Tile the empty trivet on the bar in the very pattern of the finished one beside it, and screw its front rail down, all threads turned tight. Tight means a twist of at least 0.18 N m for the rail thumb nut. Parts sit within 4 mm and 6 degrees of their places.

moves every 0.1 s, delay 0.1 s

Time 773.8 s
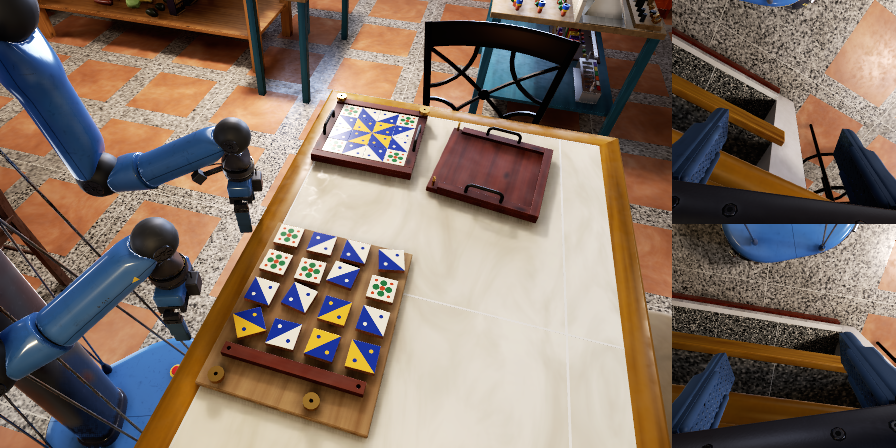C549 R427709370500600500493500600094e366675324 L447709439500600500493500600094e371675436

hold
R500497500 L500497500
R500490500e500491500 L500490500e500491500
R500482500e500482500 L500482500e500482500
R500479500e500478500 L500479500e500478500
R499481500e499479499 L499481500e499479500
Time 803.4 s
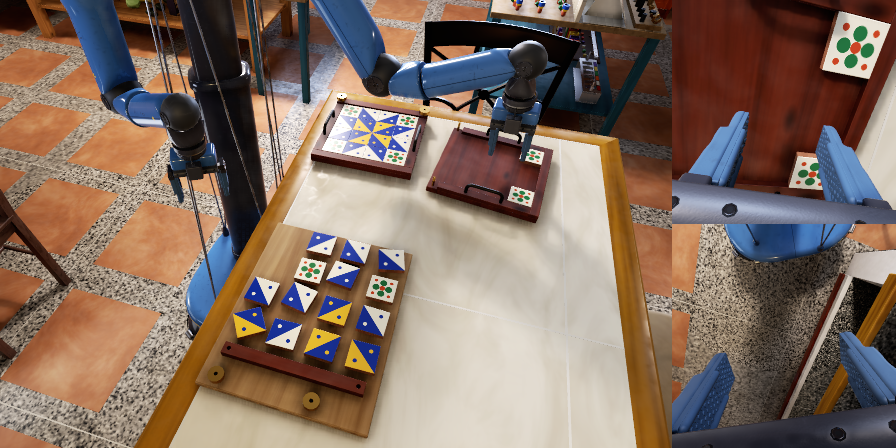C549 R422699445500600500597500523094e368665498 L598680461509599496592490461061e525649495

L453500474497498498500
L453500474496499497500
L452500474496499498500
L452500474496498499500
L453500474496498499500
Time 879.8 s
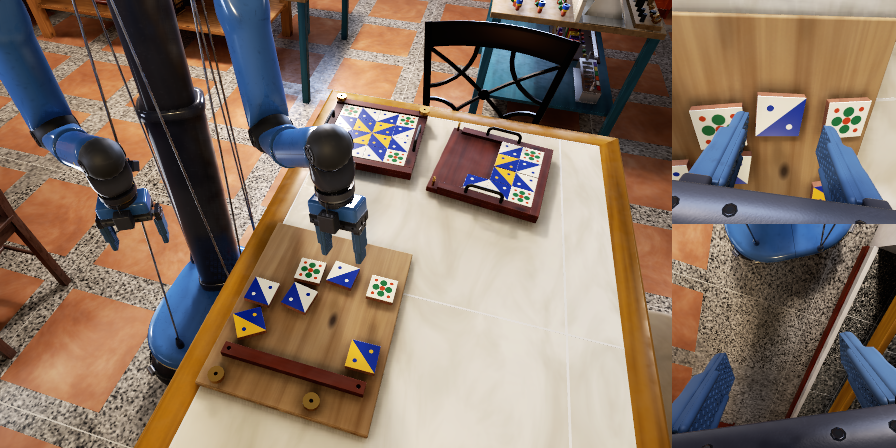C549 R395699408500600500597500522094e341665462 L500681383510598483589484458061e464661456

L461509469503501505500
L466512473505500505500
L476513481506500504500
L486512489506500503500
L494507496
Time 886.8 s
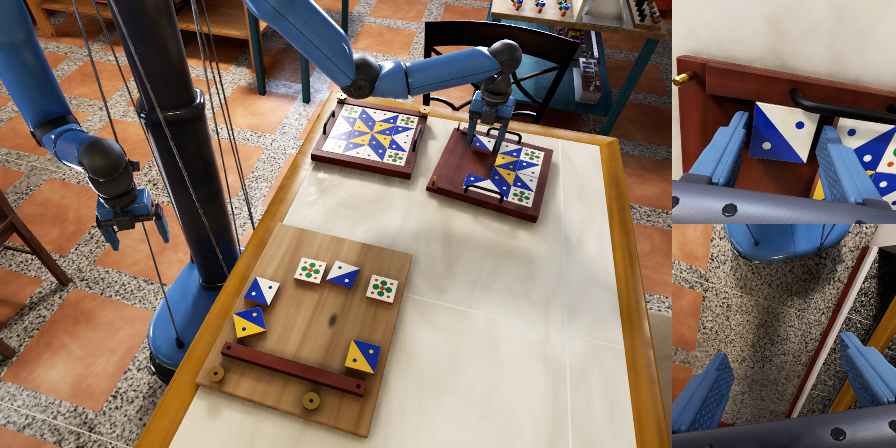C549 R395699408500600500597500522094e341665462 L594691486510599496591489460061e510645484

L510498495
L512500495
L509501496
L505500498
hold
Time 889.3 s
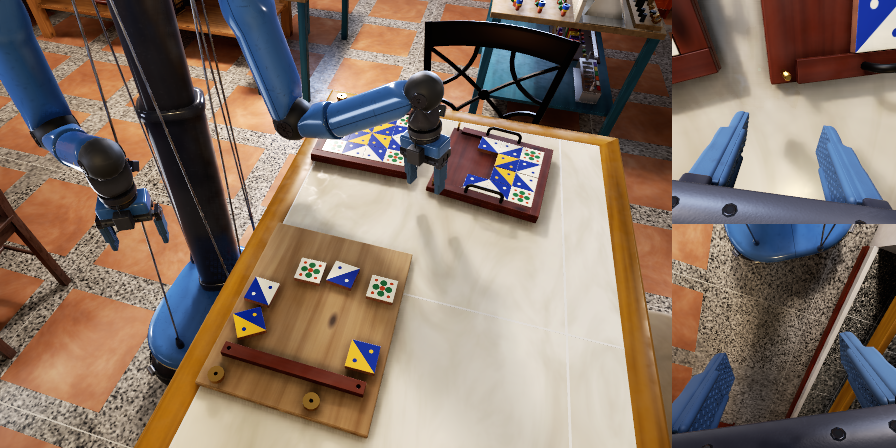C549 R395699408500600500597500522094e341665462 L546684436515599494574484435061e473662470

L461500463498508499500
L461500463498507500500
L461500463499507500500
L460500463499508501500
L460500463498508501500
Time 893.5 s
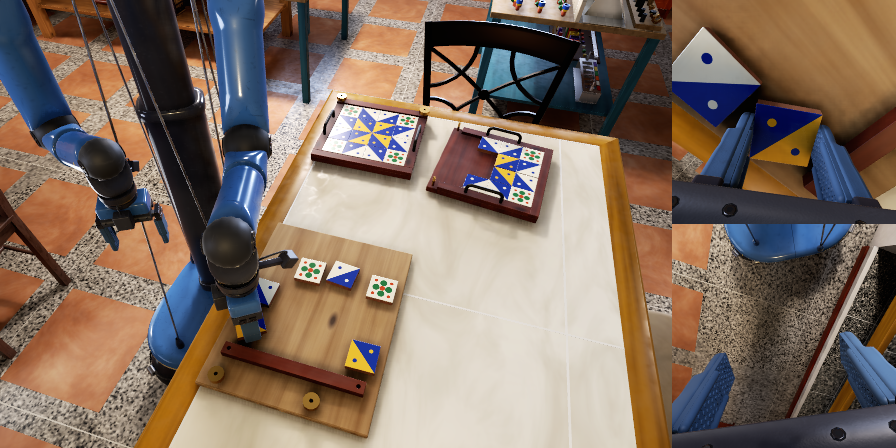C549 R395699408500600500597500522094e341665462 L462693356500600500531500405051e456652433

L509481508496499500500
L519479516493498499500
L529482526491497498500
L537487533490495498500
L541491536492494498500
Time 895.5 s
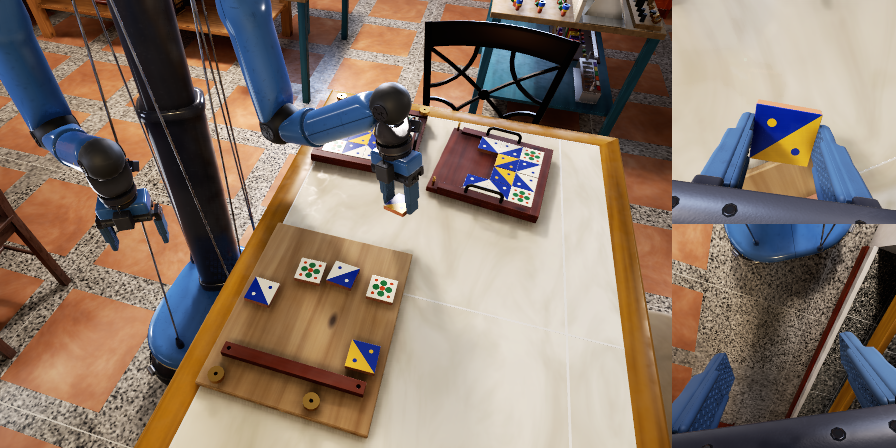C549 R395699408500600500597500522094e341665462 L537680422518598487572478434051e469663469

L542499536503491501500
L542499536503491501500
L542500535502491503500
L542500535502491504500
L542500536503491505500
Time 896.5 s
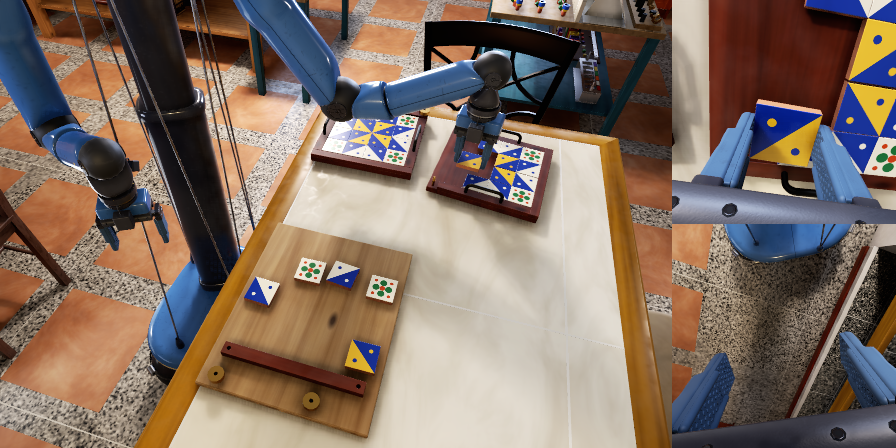C549 R395699408500600500597500522094e341665462 L582685462500600499591500459051e506647473

L504508503
hold
hold
hold
L500504499
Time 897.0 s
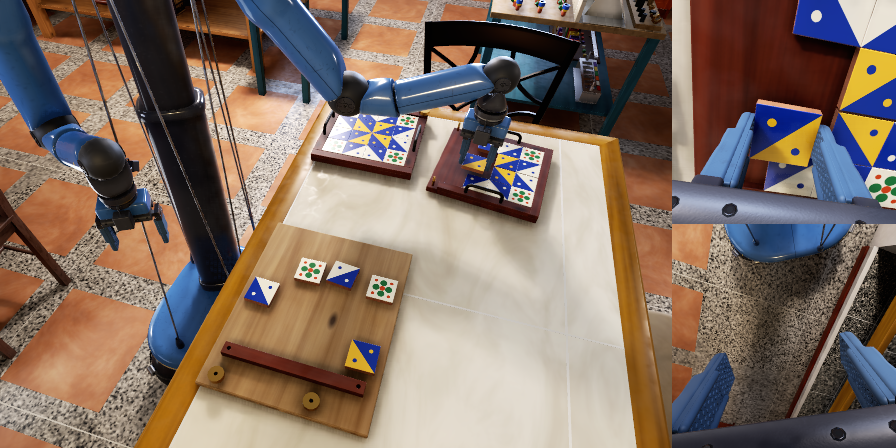C549 R395699408500600500597500522094e341665462 L583688463500600500591500459051e506647473

L501508499501499500500
L500508499
L499506498
L498504498
L499503499500500500510
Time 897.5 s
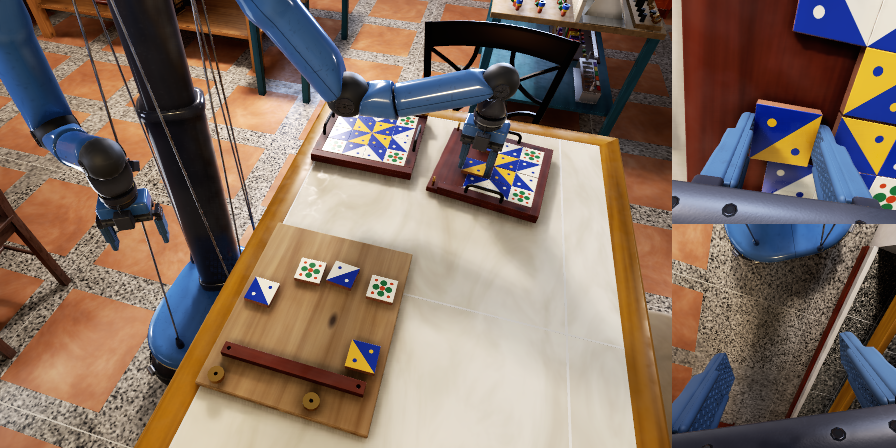C549 R395699408500600500597500522094e341665462 L584692462500600501592500460051e506647473

hold
hold
hold
L500499500499500498500
L500496500496501493500
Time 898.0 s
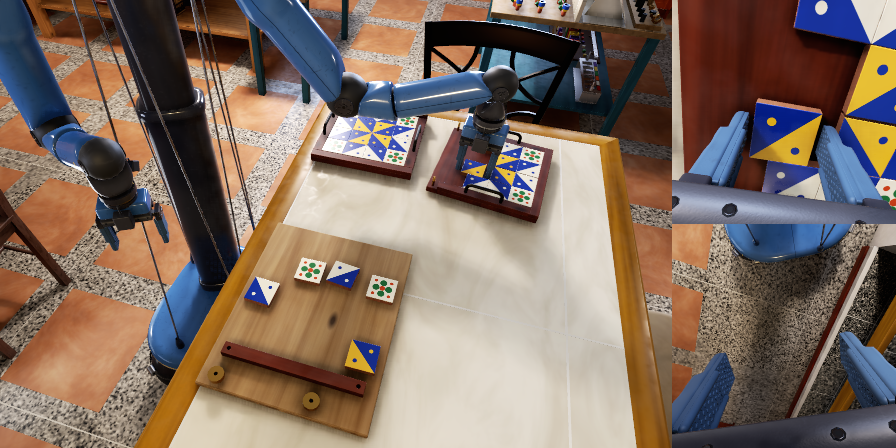C549 R395699408500600500597500522094e341665462 L583692462500600500592500460061e505648473

L501493500494501488500
L506495498496500491500
L510498496
L511500495500500499500
L509501496
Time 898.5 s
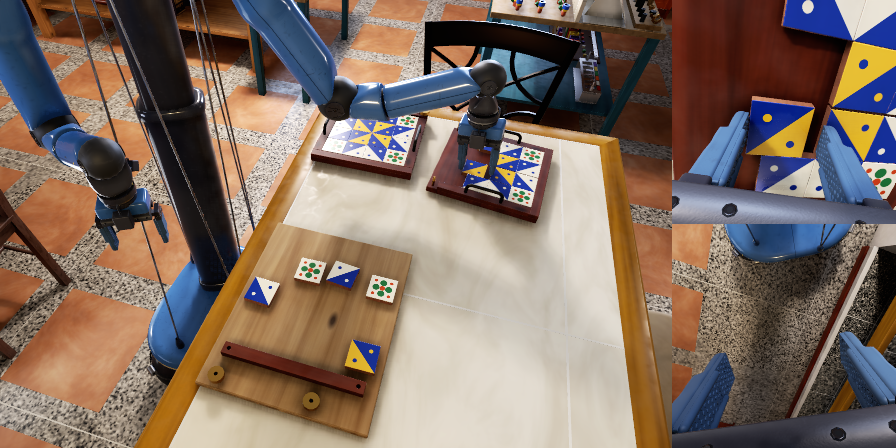C549 R395699408500600500597500522094e341665462 L586690461512599495591486460061e502650474

L505500497
hold
hold
hold
hold
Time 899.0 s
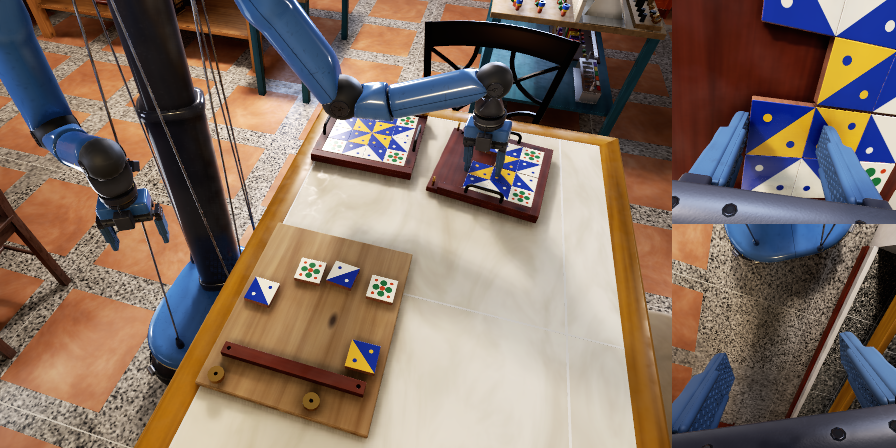C549 R395699408500600500597500522094e341665462 L588690460513599495591486460061e503649473

L499495501500500502500
L497488500501500503500
L493484491
L487483480
L479484469500499501500
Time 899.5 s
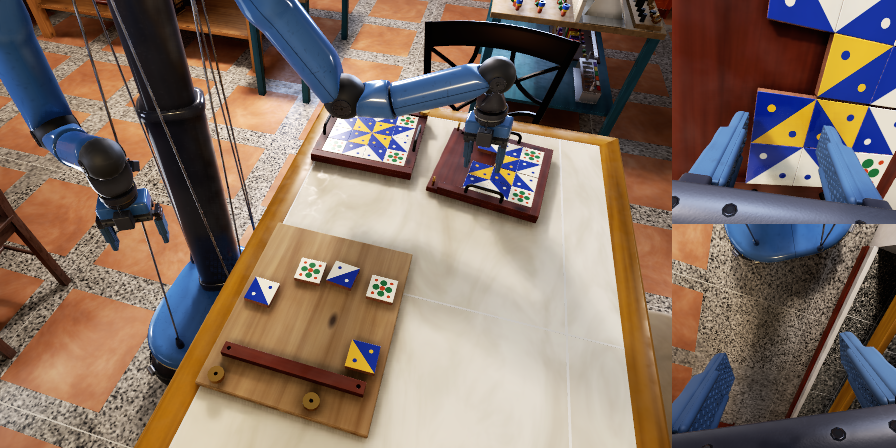C549 R395699408500600500597500522094e341665462 L586685457510599495591489460061e503649471

L474488461
L472492457500499501500
L473495456500498501500
L473497456500498501500
L473499457500498501500
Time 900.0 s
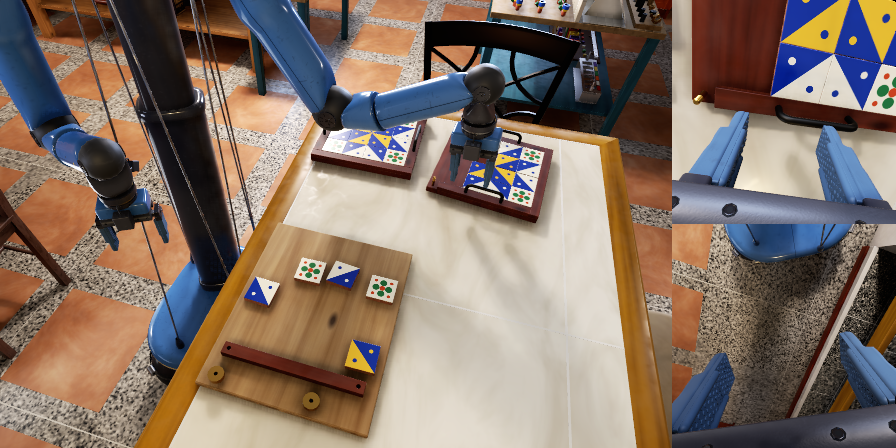C549 R395699408500600500597500522094e341665462 L572680435509599496592490462061e496652463

L473499457
L472500457499499500500
L472500457499498500500
L472500456499498500500
L472499456499498501500
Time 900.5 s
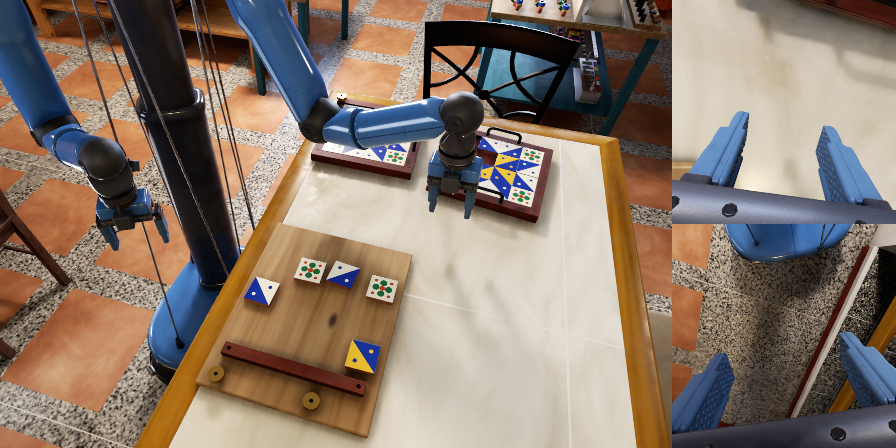C549 R395699408500600500597500522094e341665462 L559680414509599496593490465061e491653455

L473500456499499502500
L473500456500499503500
L473500457501498503500
L473499457502498503500
L472499456502499503500
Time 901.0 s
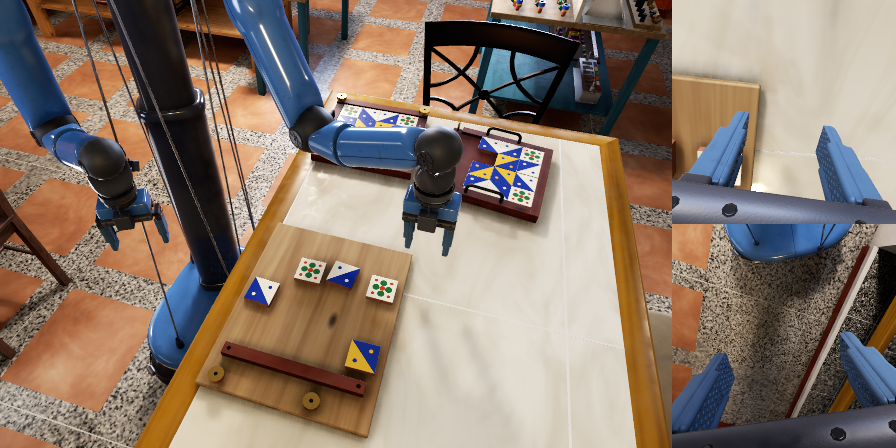C549 R395699408500600500597500522094e341665462 L542680387506600497595494469061e487649441

L472499456501498503500
L472500457500498502500
L472501457500498501500
L473502457500499501500
L473504456500499501500
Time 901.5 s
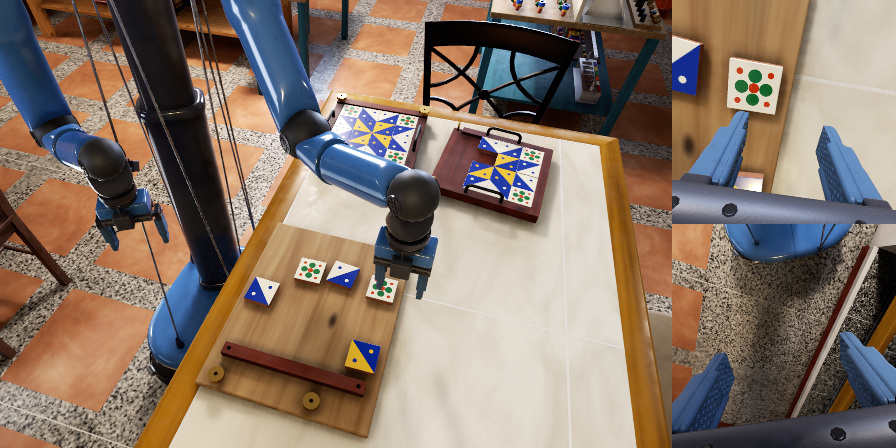C549 R395699408500600500597500522094e341665462 L529680365502600500596498472061e485642430

L473506457500498501500
L475508461
L479510467499499501500
L486512478
L493511488
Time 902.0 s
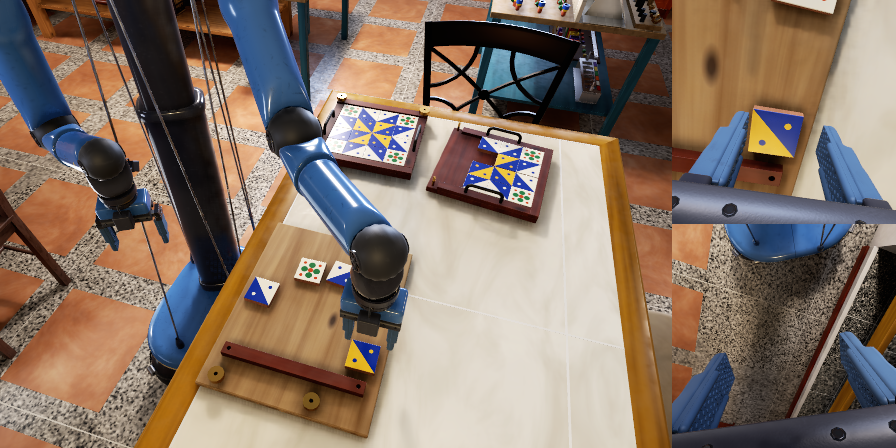C549 R395699408500600500597500522094e341665462 L515684343500600500597500474061e481631415

L497506495
hold
L500500501500500500500
hold
L500501500
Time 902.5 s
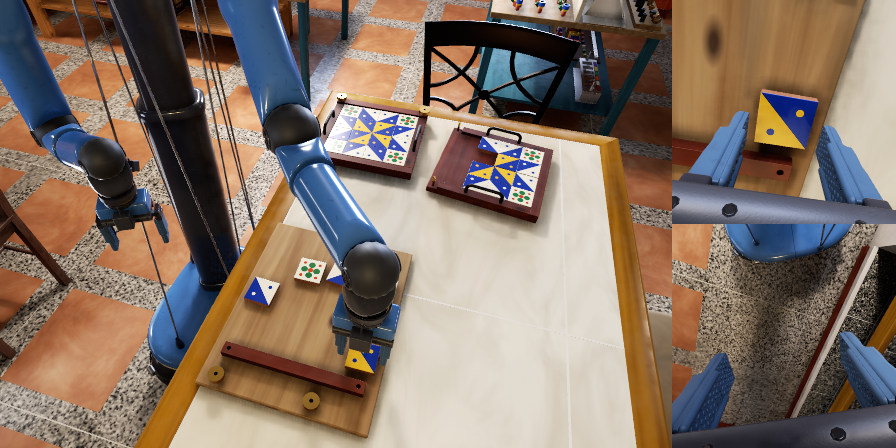C549 R395699408500600500597500522094e341665462 L513688340500600500597500474061e481628413

L501506500
L501511501
L501512502
L500511502
L500506500
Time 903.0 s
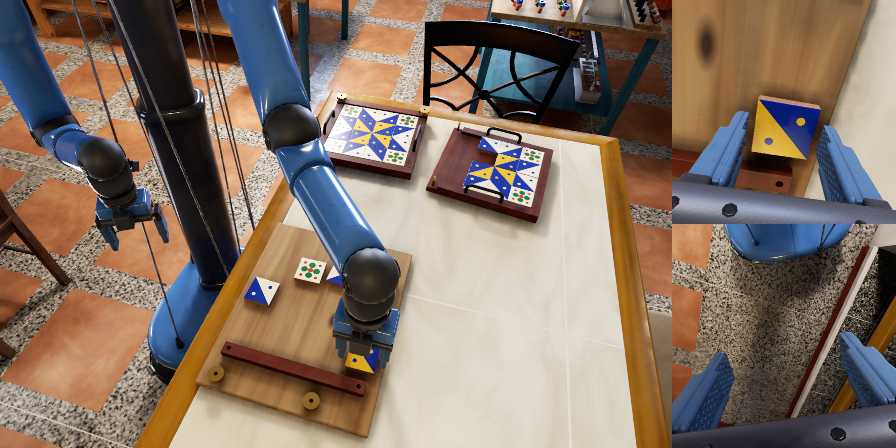C549 R395699408500600500597500522094e341665462 L513692340500600500597500474061e481628413

hold
hold
L500499500500499500484
hold
hold
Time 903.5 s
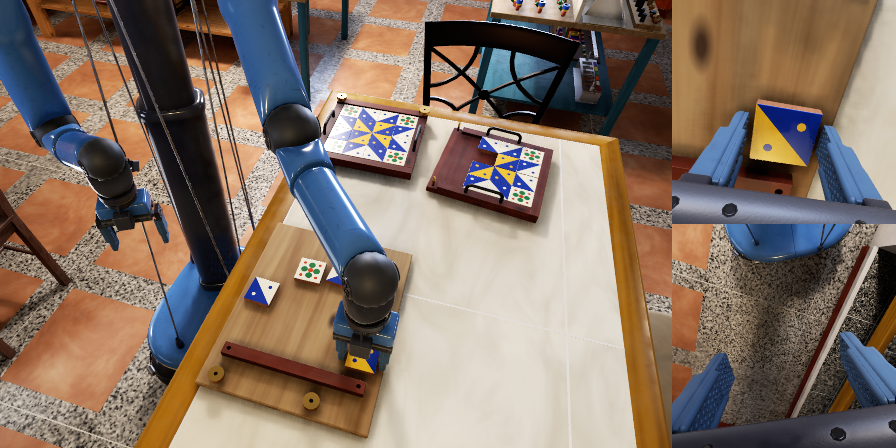C549 R395699408500600500597500522094e341665462 L513693340500600500597500475061e481628413

hold
hold
hold
L500499500500500500493
L500493500500500500504
L501485502
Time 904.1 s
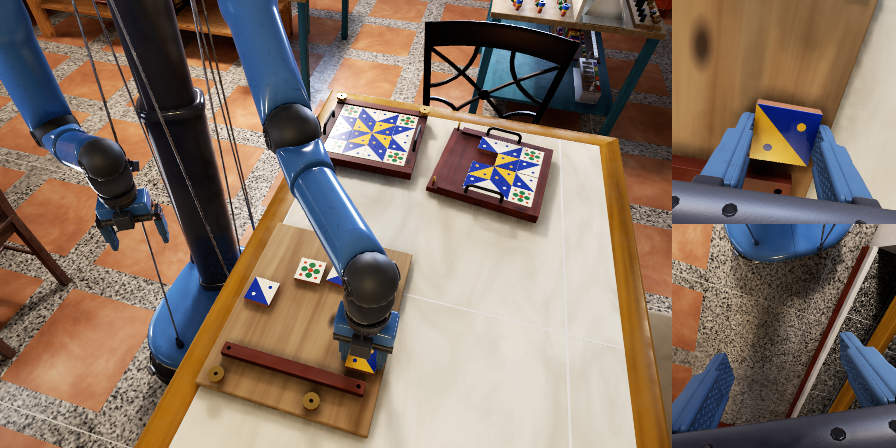C549 R395699408500600500597500522094e341665462 L513692340500600500597500475051e481628413

L505480510
L510479520500501500500
L517482532
L523485541501501500500
L526490545502501500500
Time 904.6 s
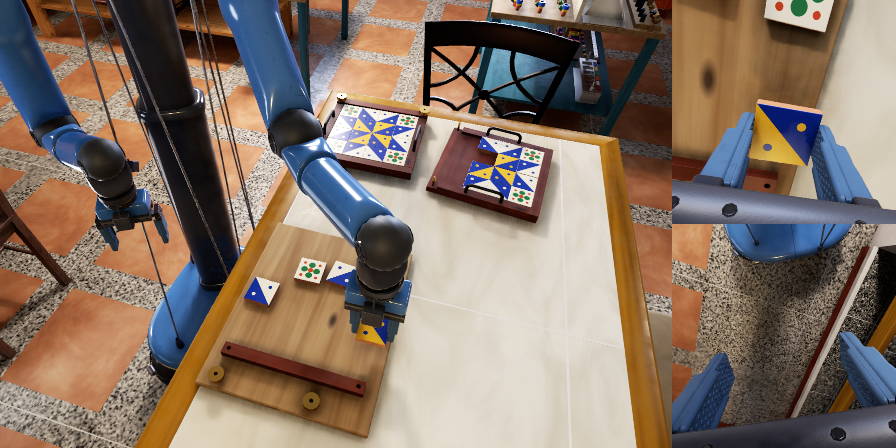C549 R395699408500600500597500522094e341665462 L520682353500600500596500474051e483637422

L526493545502501500500
L526496545501502499500
L526498546499502498500
L526500546498502496500
L526500546497501495500
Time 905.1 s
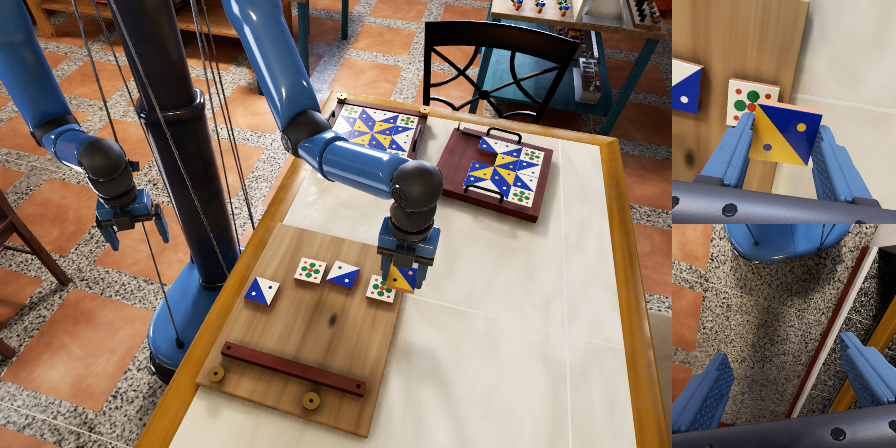C549 R395699408500600500597500522094e341665462 L535680378504600499596496471051e485647438

L526500546497501495500
L526500545499502495500
L526500545500502496500
L526500545501501496500
L526500545502501497500
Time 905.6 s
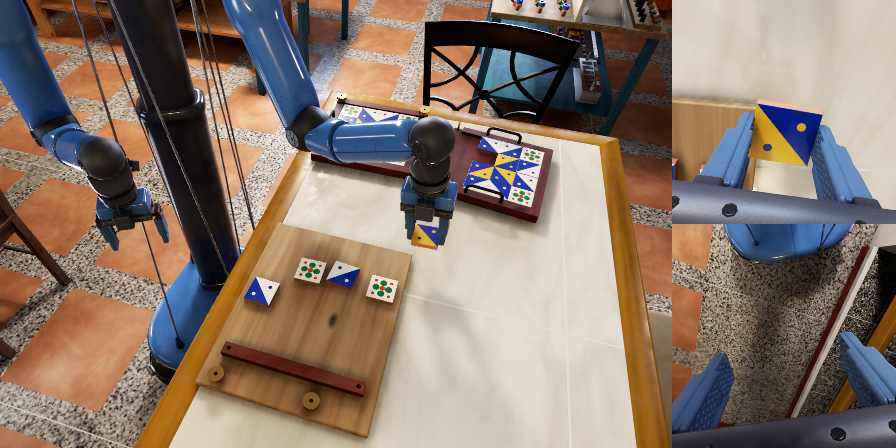C549 R395699408500600500597500522094e341665462 L549680403512599496594487468051e486654452

L525500545502502498500
L526499546503502498500
L526499546503501498500
L526499545503501499500
L526500545504501500500
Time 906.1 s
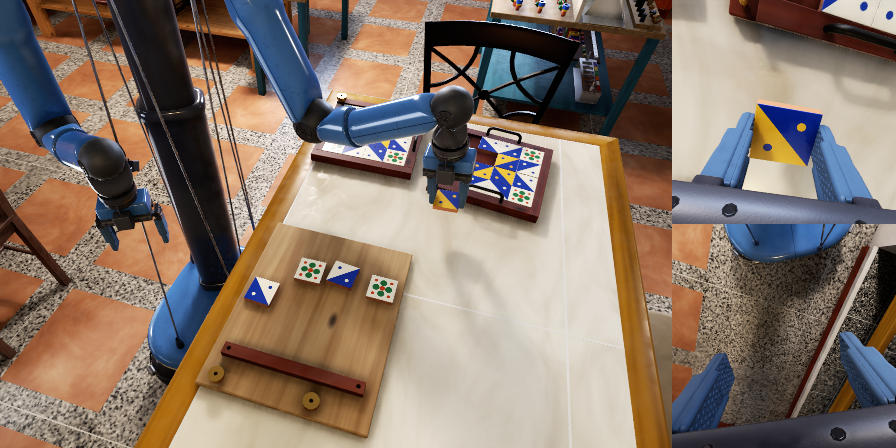C549 R395699408500600500597500522094e341665462 L561680426515599499593486465051e488655460

L526500545504501501500
L526500545504501502500
L526500545504501504500
L525502545504501505500
L526503545503502505500
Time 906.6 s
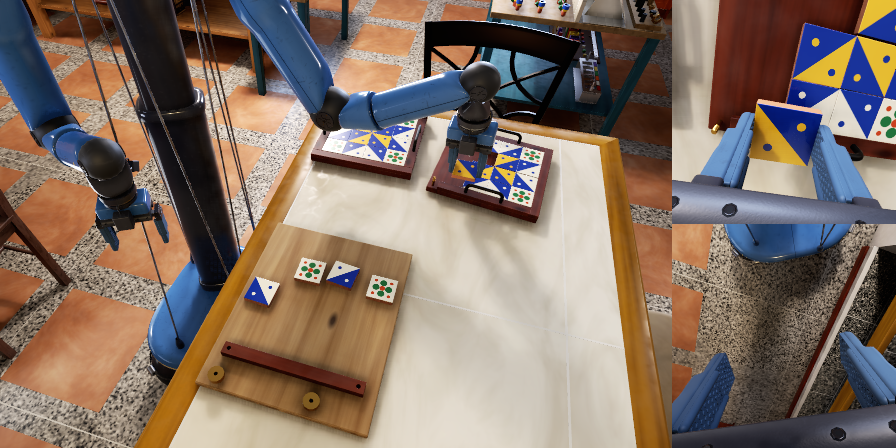C549 R395699408500600500597500522094e341665462 L577681453508599507592495462051e500651468

L525505544503501505500
L523508541502501503500
L520511535501501500500
L514511524
L507510513
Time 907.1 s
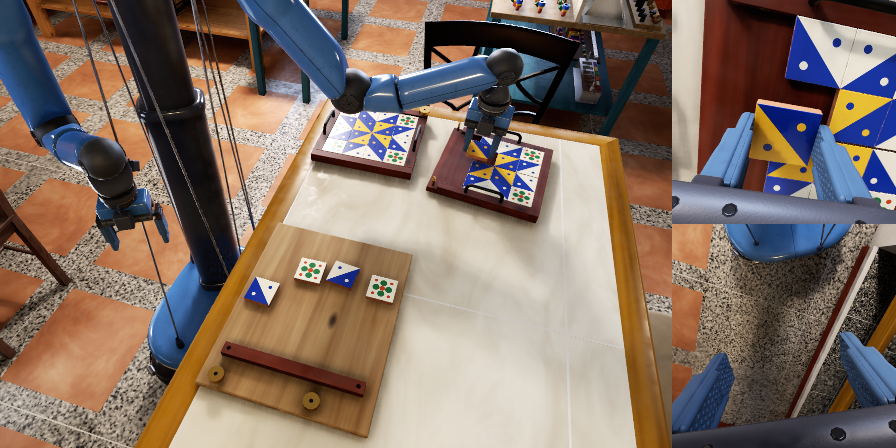C549 R395699408500600500597500522094e341665462 L588686473504600509592500460051e508646475

L502506505
L500502501
hold
hold
L500504500
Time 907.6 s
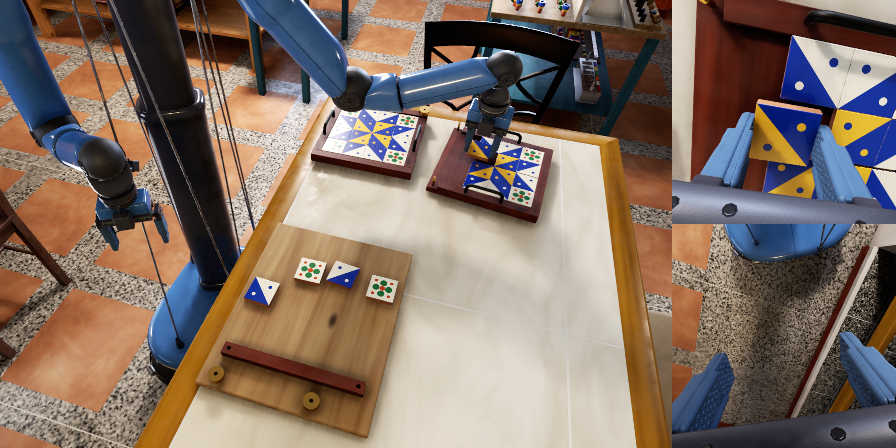C549 R395699408500600500597500522094e341665462 L589688475504599509592500460051e508646476

L500507500
L500506499501500500500
L499503498500500500500
L499503498495500502500
L499504500491500504500
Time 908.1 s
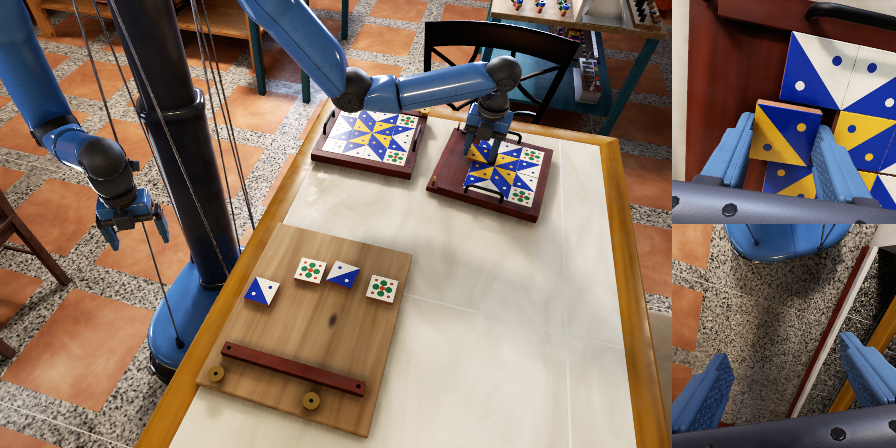C549 R395699408500600500597500522094e341665462 L589691474503600507592500460051e508646476

L500504500493500503500
L500503501497500501510
L500501500
hold
hold
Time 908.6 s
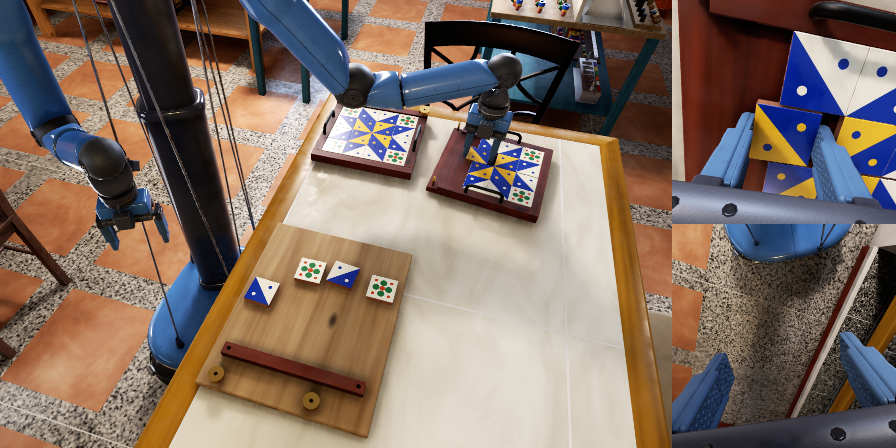C549 R395699408500600500597500522094e341665462 L589692474500600500592500460053e509645478

hold
hold
L500500501499500499500
L500497500497500493500
L501493499495500488500
L506495497496500491500
